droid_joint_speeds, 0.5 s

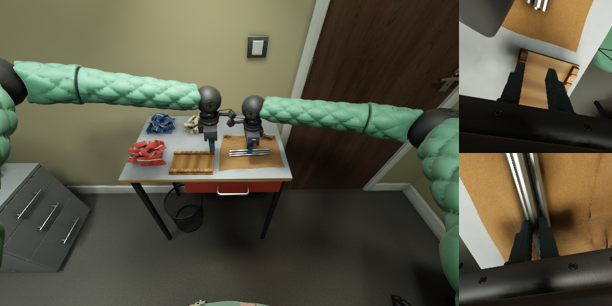R joints 77 37 -91 107 77 -84 -24, 724 -88 834, 0 0 -100, 100 7 0, 11. L joints 94 35 -108 111 87 -75 -10, 699 70 882, 0 0 -100, -100 -7 0, 30. Torso joints 658. Base. Head 0 46. Camera 145 0 1418, 69 0 -72, 0 -100 0

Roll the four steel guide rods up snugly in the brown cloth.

[0.00, 0.00, -0.01, 0.01, 0.00, 0.00, 0.01, 1.00, 0.00, 0.00, 0.00, 0.00, 0.00, 0.00, 0.00, 0.73, 0.001, 0.000, 0.000, 0.000, 0.00, 0.00]
